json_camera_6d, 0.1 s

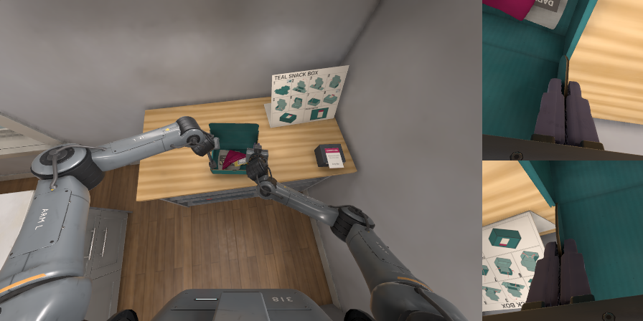R 77 -70 795, 8 -51 85, -99 -10 3, 6. L -144 -78 776, -4 -10 99, -100 9 -3, 6. Base. Head 0 69. Camera 875, 0 -36 -93
{"right": {"position": [0.077, -0.070, 0.795], "rotation": [-0.072, 0.852, 0.518, -0.994, -0.102, 0.029], "gripper": 0.006}, "left": {"position": [-0.144, -0.078, 0.776], "rotation": [0.090, 0.991, 0.101, -0.995, 0.093, -0.026], "gripper": 0.006}, "base": [0.000, 0.000, 0.000], "head": [-0.001, 1.200]}

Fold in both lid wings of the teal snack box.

{"right": {"position": [0.074, -0.051, 0.802], "rotation": [-0.100, 0.739, 0.666, -0.988, -0.155, 0.024], "gripper": 0.000}, "left": {"position": [-0.141, -0.055, 0.783], "rotation": [0.116, 0.953, 0.280, -0.992, 0.123, -0.008], "gripper": 0.000}, "base": [0.000, 0.000, 0.000], "head": [-0.001, 1.199]}
